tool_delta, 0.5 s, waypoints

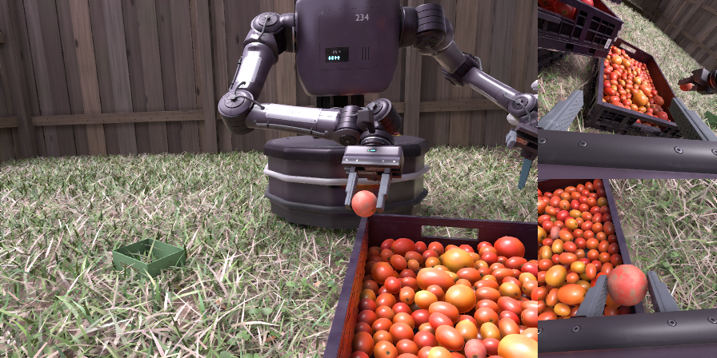R 176 183 663, -32 74 -59, -88 0 48, 48. L 618 126 824, -54 22 -81, -80 -43 42, 110. Camera 366, -1 19 98, 100 4 0

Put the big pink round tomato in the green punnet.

R537692537494506506499 L500500500500500500500
